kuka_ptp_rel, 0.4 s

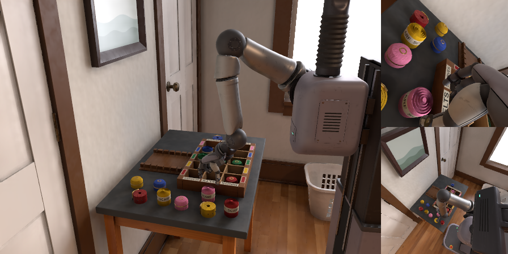R joints 126 -9 16 134 47 49 1, 376 -111 89, 0 0 -100, 86 -51 0, 40, tips 13 4 104, 12 75 105, 5 37 62, -8 34 56. Torso joints 765. Base. Camera 281 902 679, 14 -92 -36, -99 -15 -2

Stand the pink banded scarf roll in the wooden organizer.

PTP_REL {A1 -8.06, A2 -1.17, A3 -1.65, A4 -5.25, A5 -2.28, A6 2.21, A7 2.16}
GRIP(42.3)
